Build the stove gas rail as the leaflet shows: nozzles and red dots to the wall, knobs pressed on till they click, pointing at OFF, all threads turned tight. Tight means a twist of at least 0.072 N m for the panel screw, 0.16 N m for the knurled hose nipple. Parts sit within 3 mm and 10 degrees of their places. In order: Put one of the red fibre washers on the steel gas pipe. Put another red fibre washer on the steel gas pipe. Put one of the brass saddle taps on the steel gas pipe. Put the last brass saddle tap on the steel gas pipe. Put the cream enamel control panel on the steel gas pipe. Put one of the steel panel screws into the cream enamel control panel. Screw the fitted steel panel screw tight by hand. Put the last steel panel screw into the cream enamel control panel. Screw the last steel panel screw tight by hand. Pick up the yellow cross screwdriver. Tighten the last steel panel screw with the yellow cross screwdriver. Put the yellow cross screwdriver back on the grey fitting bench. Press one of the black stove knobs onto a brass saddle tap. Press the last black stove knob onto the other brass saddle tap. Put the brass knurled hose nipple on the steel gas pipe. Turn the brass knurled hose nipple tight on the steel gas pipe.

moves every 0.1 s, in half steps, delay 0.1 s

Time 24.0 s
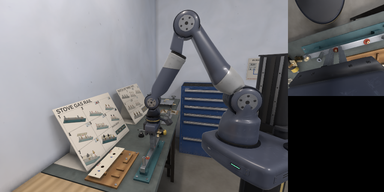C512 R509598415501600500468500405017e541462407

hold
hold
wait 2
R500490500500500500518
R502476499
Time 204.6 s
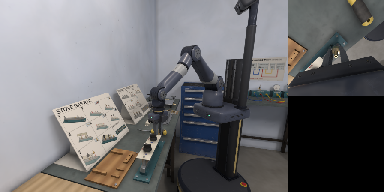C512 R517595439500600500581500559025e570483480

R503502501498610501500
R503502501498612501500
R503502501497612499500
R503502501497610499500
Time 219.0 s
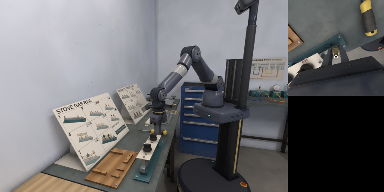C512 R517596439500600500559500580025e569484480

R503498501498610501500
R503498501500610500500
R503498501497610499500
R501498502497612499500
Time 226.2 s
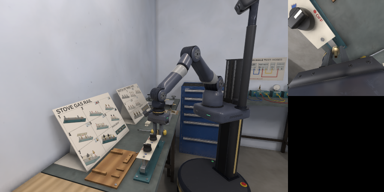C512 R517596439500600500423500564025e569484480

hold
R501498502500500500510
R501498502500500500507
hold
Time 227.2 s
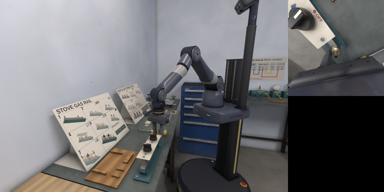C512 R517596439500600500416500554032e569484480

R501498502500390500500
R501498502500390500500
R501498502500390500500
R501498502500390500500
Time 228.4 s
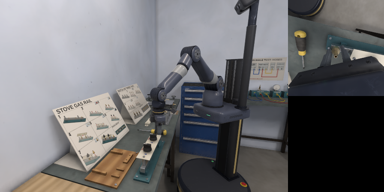C512 R517596439500600500522500402032e569484480

R501498502500500500468
hold
hold
hold
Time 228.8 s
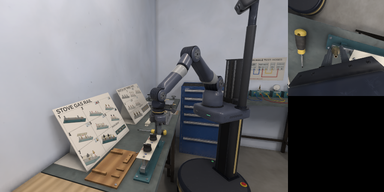C512 R517596439500600500524500403025e569484480

R503498501500508500500
R503498501500548500500
R503498501500590500500
R501498502498610501500
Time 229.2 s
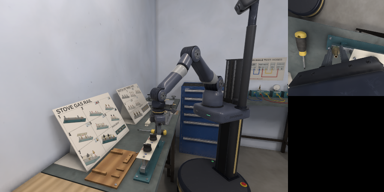C512 R517596439500600500510500400025e569484480

R501498502498612501500
R501498502497614499500
R501498502497612499500
R501498502498610501500
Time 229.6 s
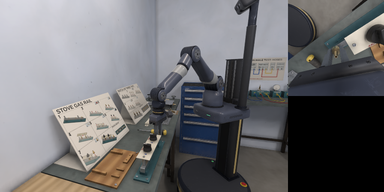C512 R517596439500600500433500426025e569484480

R501498502500612500500
R503498501500612500500
R501498502498612501500
R501498502498614501500
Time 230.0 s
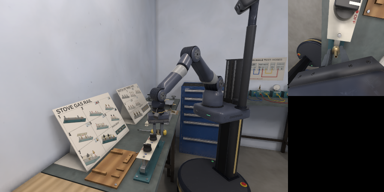C512 R517596439500600500400500499026e569484480

R501498502500604500500
R503498501500564500500
R503498501500524500500
hold
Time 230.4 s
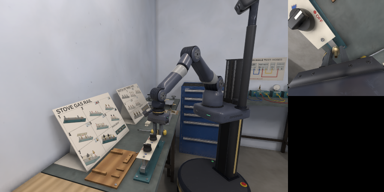C512 R517596439500600500423500564025e569484480

hold
R503494501
R503490501
R503486503
R503484503
R503482501
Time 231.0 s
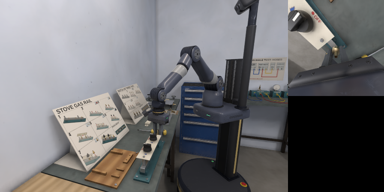C512 R517596439500600500424500565025e569484480

hold
hold
R503482501500500500515
hold
hold
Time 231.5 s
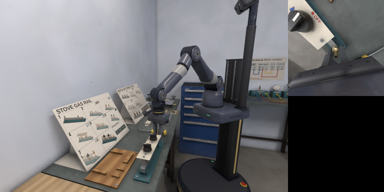C512 R517596439500600500424500565025e570484480

hold
R499502503
hold
R501492504
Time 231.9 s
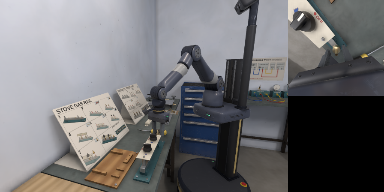C512 R517594439500600500424500565040e570483480

R501480502
R501462502
R501440502
R503422503500500500540
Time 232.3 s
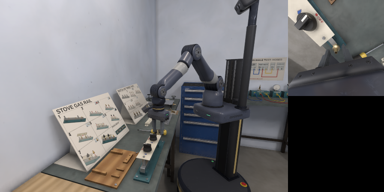C512 R517590439500600500424500565040e571481481

R503416503
R501414502
R501418502
R501432502
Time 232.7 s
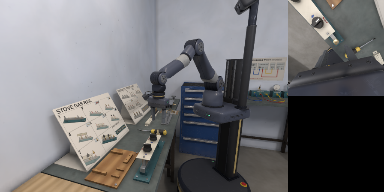C512 R517573439500600500424500565059e576473485

R501452502
R501476502
R501490504
hold
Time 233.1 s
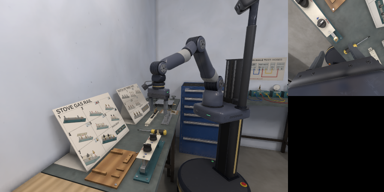C512 R517562439500600500424500565080e579470487

hold
R503498501
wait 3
R503498501
hold
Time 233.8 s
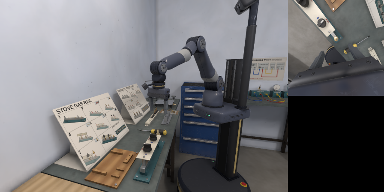C512 R517562439500600500424500565080e579469487

hold
R501498502
hold
hold
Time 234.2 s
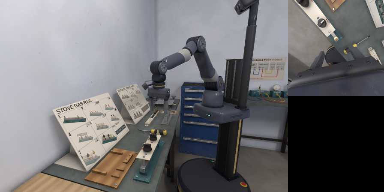C512 R517562439500600500424500565080e579469487

hold
hold
hold
hold
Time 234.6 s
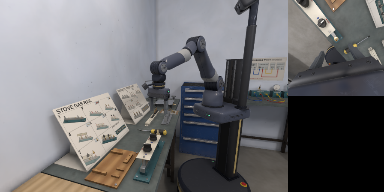C512 R517562439500600500424500565080e579469487

done
